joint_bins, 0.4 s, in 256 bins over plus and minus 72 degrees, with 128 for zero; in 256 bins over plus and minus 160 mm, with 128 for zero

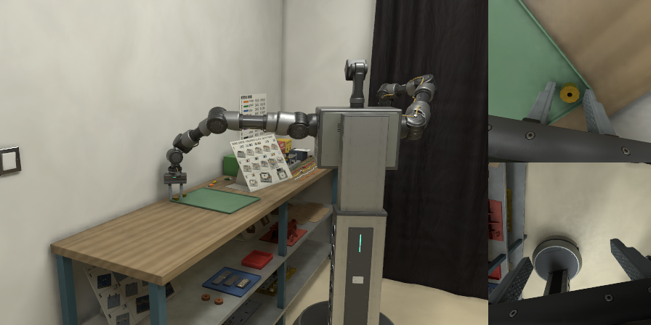R joints 123 28 -121 90 -76 29 148, 568 -274 257, 0 0 -100, 0 -100 0, 110. L joints 31 99 -91 55 -40 37 73, 108 865 25, 0 0 -100, -17 99 0, 40. Torso joints 759. Base. Camera -1828 383 612, 98 7 -20, 7 -100 0

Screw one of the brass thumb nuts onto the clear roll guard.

128 128 128 128 128 128 128 255 128 128 128 128 128 128 128 0 128 128 128 128
